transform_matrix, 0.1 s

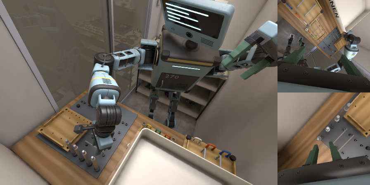R 634 -427 213, 16 -26 -95, -85 -52 0, 34. L 498 9 583, 3 -43 -90, 22 -88 42, 110. Base. Camera 851 -291 780, -72 2 -70, -7 99 10
right matrix: 0.497 -0.852 0.163 0.634 -0.810 -0.523 -0.264 -0.427 0.311 -0.001 -0.951 0.213; gripper: 0.034
left matrix: 0.974 0.225 0.034 0.498 0.218 -0.877 -0.428 0.009 -0.066 0.425 -0.903 0.583; gripper: 0.110
base: 0.000 0.000 0.000

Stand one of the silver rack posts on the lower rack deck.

right matrix: 0.556 -0.806 0.202 0.660 -0.757 -0.592 -0.277 -0.440 0.343 0.001 -0.939 0.209
left matrix: 0.974 0.225 0.033 0.498 0.217 -0.877 -0.428 0.009 -0.067 0.424 -0.903 0.582
